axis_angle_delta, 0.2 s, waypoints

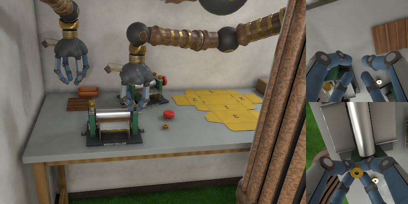R 417 344 139, 0 0 -100, 38 -92 0, 19, tips 0 -19 179, 19 0 178, 0 19 178, -20 0 178. L 631 559 189, 1 0 -100, 94 35 1, 34, tips 0 26 178, 27 0 179, 0 -27 178, -26 0 179. Base. Camera -489 649 594, 84 -35 -41, -36 -93 6

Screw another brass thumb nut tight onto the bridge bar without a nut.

right position: -0.1 0.0 0.2; rotation: -0.05 -0.17 0.98 0.5; gripper: 0.4; thumb: 0.0 0.6 -0.3; index: -0.8 0.0 -0.4; middle: 0.0 -0.8 -0.4; ring: 0.9 -0.1 -0.4
left position: 0.0 0.0 0.0; gripper: 3.4; thumb: 0.0 0.0 0.0; index: 0.0 0.1 0.0; middle: 0.0 0.0 0.0; ring: 0.0 -0.1 0.0
base: 0.0 0.0 0.0
